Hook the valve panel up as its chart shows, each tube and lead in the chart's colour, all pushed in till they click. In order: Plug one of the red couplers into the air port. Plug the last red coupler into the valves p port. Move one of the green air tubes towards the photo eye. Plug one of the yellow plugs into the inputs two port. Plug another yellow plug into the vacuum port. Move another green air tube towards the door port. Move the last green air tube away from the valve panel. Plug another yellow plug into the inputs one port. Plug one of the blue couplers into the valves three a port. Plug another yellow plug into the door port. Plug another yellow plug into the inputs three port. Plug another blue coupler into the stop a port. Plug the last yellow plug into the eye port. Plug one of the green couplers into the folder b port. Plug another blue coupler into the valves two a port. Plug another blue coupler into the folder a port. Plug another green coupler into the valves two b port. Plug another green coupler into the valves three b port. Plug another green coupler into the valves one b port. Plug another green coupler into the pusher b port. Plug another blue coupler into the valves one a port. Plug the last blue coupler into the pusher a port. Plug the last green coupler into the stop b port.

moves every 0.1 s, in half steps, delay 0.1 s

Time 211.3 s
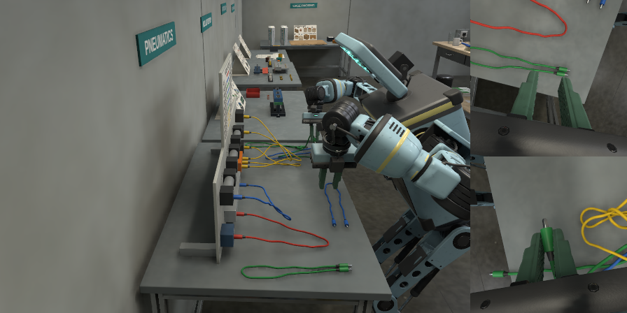C524 R589660655496592461400500509013e652616722 L562624478500597525600500498026e625605434

R438420542492558502500
R436424536492558504500
R433428526490558505500
R426440504490558505500
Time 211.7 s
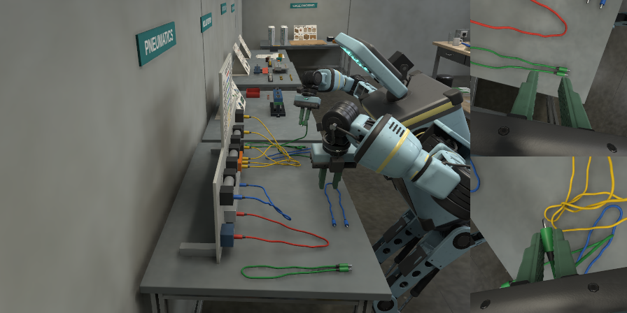C524 R575643663477590462414500551013e653614722 L562624478500597524600500498026e624605434

R421450479492558506500e451456489
R417462457494560508500e437450484
R417474445494560508500e422450475
R420500439494558508500e418454469
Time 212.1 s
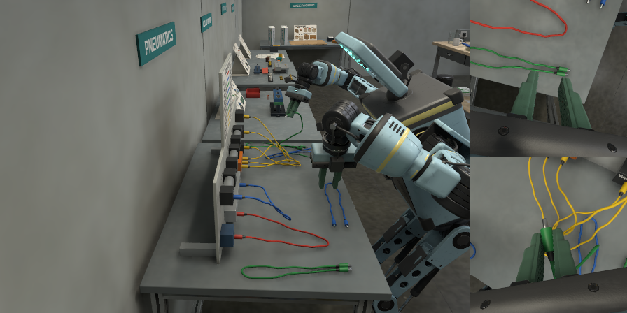C524 R558633658458586472444500583013e642606720 L562624478500597524600500498026e625605434

R426518436496558508500
R434538432497558510500
R438550432497556510500
R435550444498546508500
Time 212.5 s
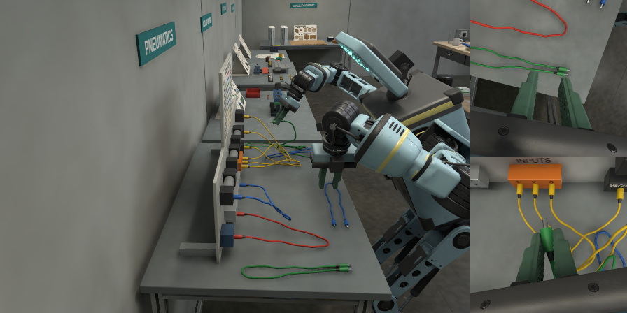C524 R542638644444582492485500599013e623596711 L562624478500597524600500498026e625605434

R428542462500534506500e418486437
R423532482500518502500
R422522495500506500500
R438516502500502500500
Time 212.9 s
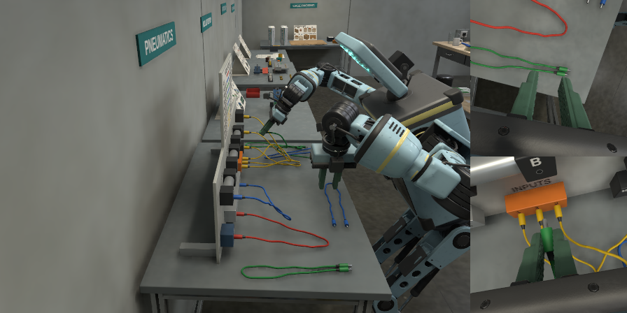C524 R526646637441581504507500600013e605593698 L562624478500597524600500498026e625605434

R460510504
R482504503
hold
hold
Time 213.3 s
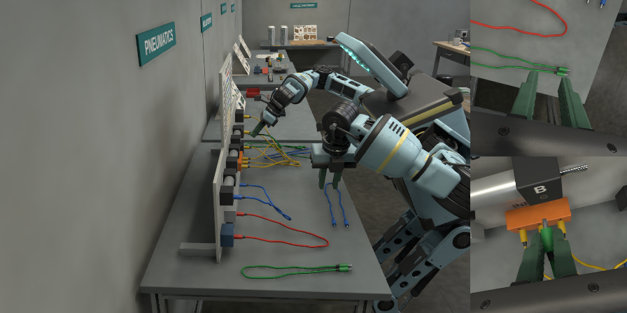C524 R518647637441580504507500600013e600595694 L562624478500597524600500498026e625605434

hold
hold
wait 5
R486494505
R473490510
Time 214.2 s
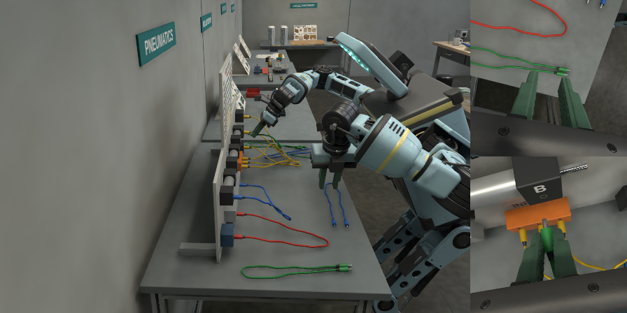C524 R518647638441581504507500600013e600595694 L562624478500597524600500498026e625605434

R472492508
R480496503500500502500e496494492
R484498503
R484500503
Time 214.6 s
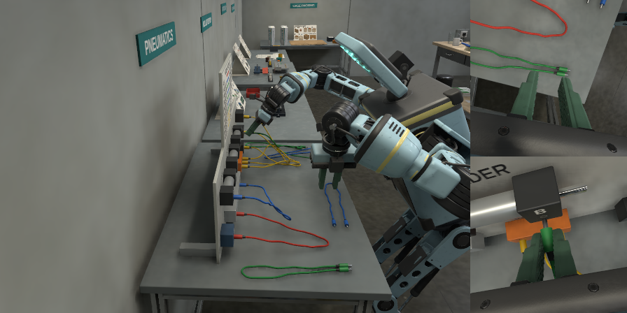C524 R513646639440580504507500600013e599595693 L562624478500597524600500498026e625605434

R484502501
R482500503500500502500
R478500503500500504500
R472502504500500506500
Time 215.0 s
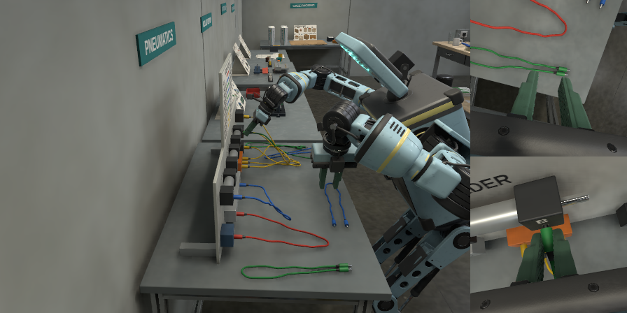C524 R510646639440580504506500600013e598595691 L562624478500597524600501498026e625605434

R474502504
hold
hold
hold
R492500502500502502500
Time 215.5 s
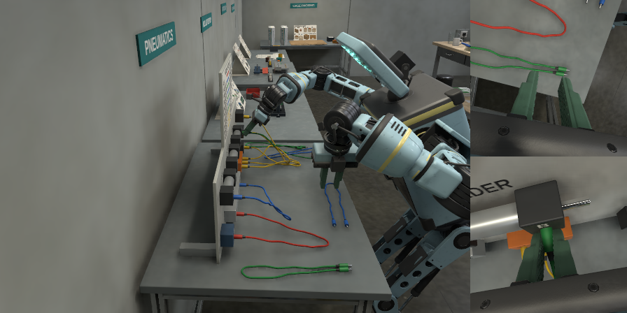C524 R509646639440580504506500600013e597596691 L563624478500597524600501498026e625605434

R502500502500502500500
R504500500500500500500
R504500500
hold
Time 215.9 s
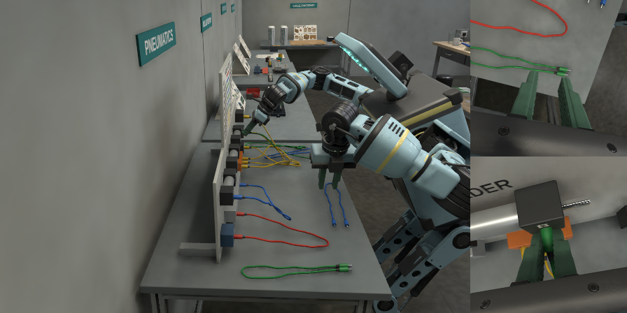C524 R509646639440580504507500600013e597596691 L562624478500597524600500498026e625605434

hold
R504500500500500498514
hold
hold
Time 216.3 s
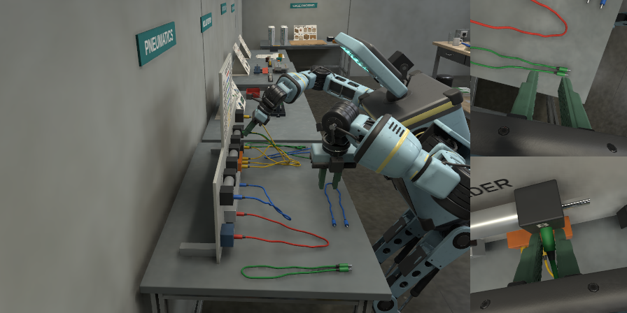C524 R509646639440580504507500600024e597596691 L562624478500597524600500498026e625605434

hold
R502498500
R512494499
R526488500
R546482503500506500500e523484519
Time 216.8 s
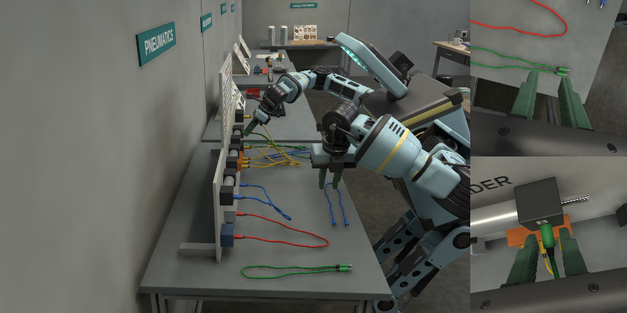C524 R511645639440580504507500600027e598596692 L562624478500597524600500498026e625605434

R565478512500514498500e534478526
R572488534498530494500e533480524
R574504558495548486500
R573514578493564478500
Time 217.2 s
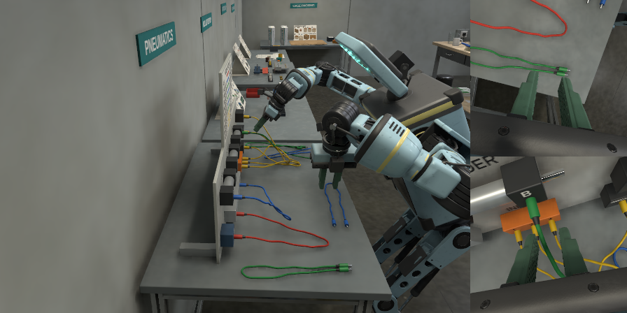C524 R524642643442581510518500598027e604592697 L562624478500597524600500498026e625605434

R576518592488574473500
R576520598482580471500e534508530
R578520598476582473500e544512537
R578520598477582479500e555522545
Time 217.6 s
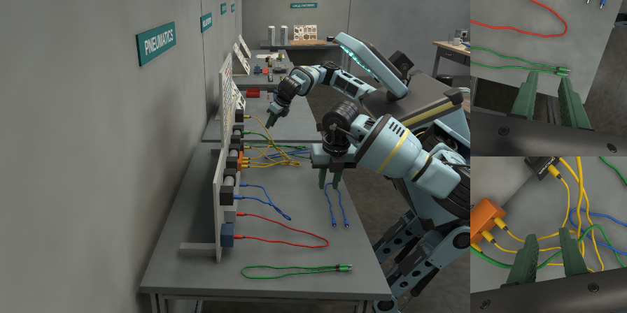C524 R540645661468591527565501576027e611593702 L562624478500597524600500498026e625605434

R578520600479580485500e563528546
R578522600485580491500e571530546
R576520596492580496500
R576520596500580498500
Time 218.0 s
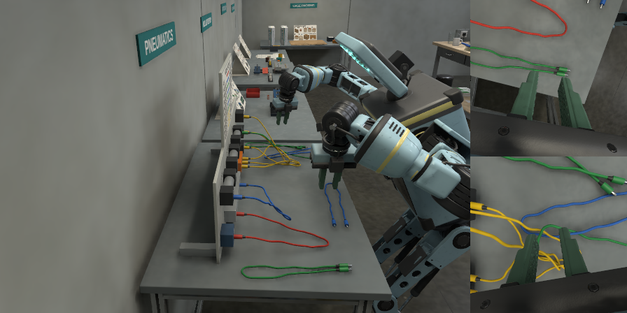C524 R557649683494597523597500524027e625598712 L562624478500597524600500498026e625605434

R578520598510580497500
R578520598518580495500
R576520594521578491500
R569518590521574487500
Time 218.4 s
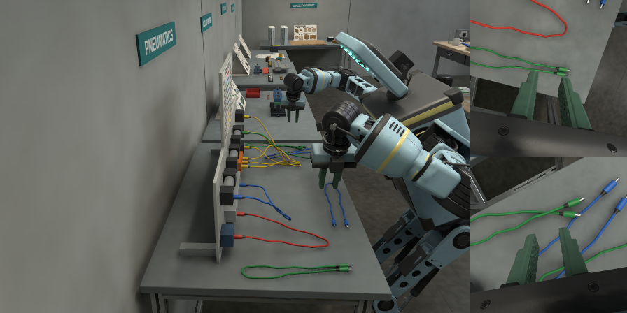C524 R574653704510596528594500465027e639606719 L562624478500597524600500498026e625605434

R565516584517570485500e526512504
R561516577513564485500e522498503
R556514571511558487500e520488503 Le502496502
R548512563507550490500e518484499
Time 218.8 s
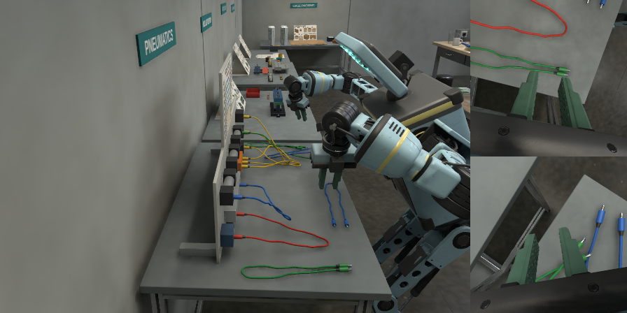C524 R589657722535590527563499422027e645609721 L562624478500597524600500498026e625605434

R535510546504538494500e514496501
R520506529502524498500e508498500
R509504514e504500500
hold
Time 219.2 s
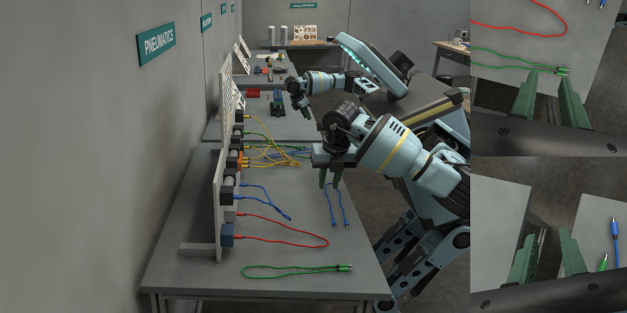C524 R597659732546587518537500407027e648608721 L562624478500597524600501498026e625605434

R500498500500500500500
hold
hold
B499504500
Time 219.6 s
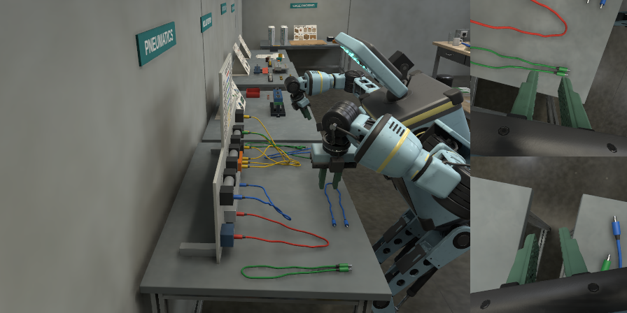C524 R597659733547587517536500407027e649608721 L562624478500597524600500498026e625605434

B496510500
B494517500
B492523500
B490527500
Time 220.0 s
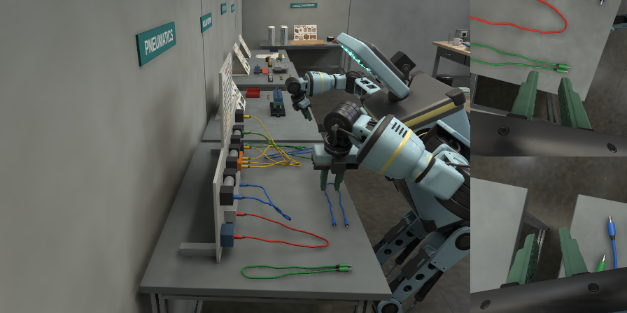C524 R598659729547587517536499407027e650608717 L563624475500597524600500498026e626605430

B489531501
R500500500 B489533501
B488534501
B488534500
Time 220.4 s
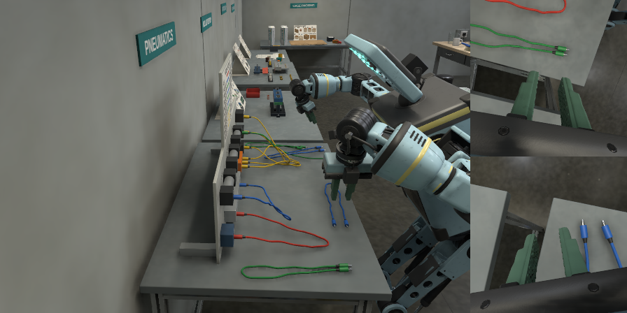C524 R602659715547587518536500407027e653608704 L567624461500597524600500498026e630605417

B488533500
B489531500
B491527501
B493521501
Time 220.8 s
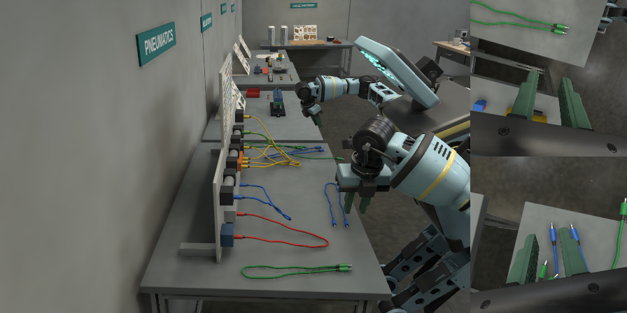C524 R606659700547587518536500407027e657608689 L572624446500597524600500498026e634605402

B495515500
B496510500
hold
hold
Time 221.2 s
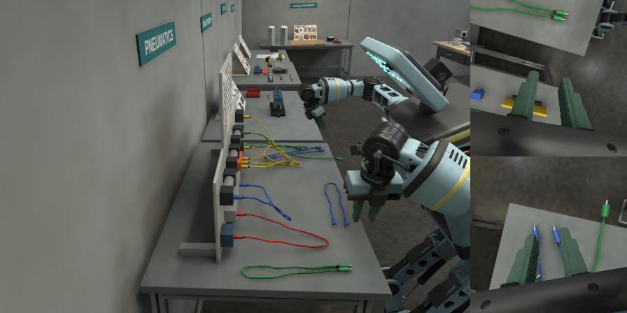C524 R608659693547587518536500407027e659608681 L574624438500597525600500498026e636605395

hold
hold
hold
R500500498
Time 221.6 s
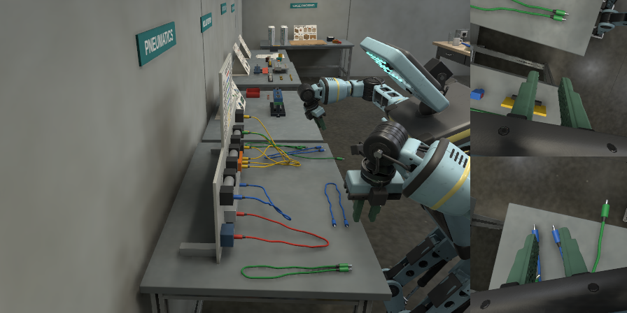C524 R607659693547587518536500407027e659608681 L574624438500597524600500499026e637605395

R500510500
R502524502
R502546500e502520504
R502562500e498526504
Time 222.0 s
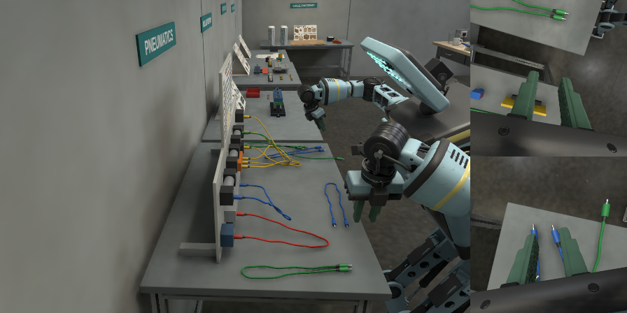C524 R608662693547587518536500407027e659609681 L574624438500597524600500499026e637605394

R504568502e498522502
R502562500e496516502
R500544500e496512502
R500526500e496506502
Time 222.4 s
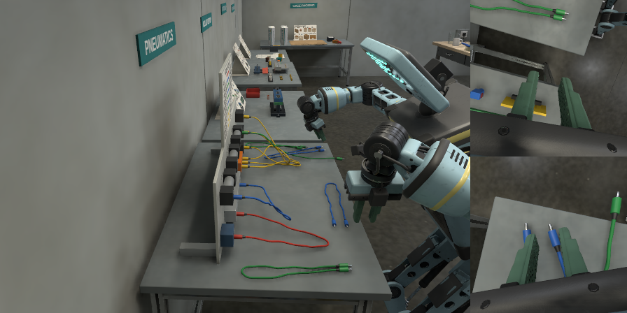C524 R608676693547587518536500407027e658613681 L574624438500597524600500499026e637605395

R500512500e498502502
Re500500502
hold
R500500500
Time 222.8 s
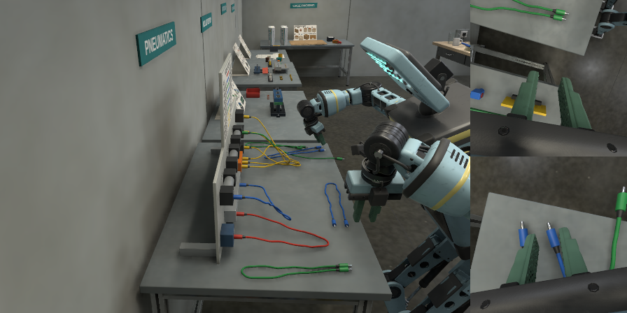C524 R608679693547587518536500407027e658614681 L574624438500597524600500499026e637605394

R500502500
R502506500500490500500
R504512498502482500500
R506524498500484500500e510518501 Le500500498
